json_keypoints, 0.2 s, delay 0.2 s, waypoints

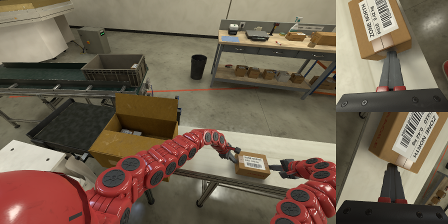R 600 -442 105, 38 22 -90, 81 39 44, 0. L 602 -267 89, 3 -65 -76, -95 21 -22, 0. Camera 165 18 843, 69 17 -71, 24 -97 0
{"right": {"points": [554.5, -468.6, 212.8, 592.4, -445.7, 100.8, 608.5, -437.9, 109.7]}, "left": {"points": [598.7, -188.4, 180.4, 592.6, -264.4, 87.1, 611.6, -268.7, 91.5]}}

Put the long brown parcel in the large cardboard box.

{"right": {"points": [577.8, -483.8, 275.9, 611.9, -443.5, 167.7, 627.8, -436.2, 177.3]}, "left": {"points": [616.6, -202.7, 254.8, 609.2, -276.5, 160.0, 628.2, -281.2, 164.2]}}
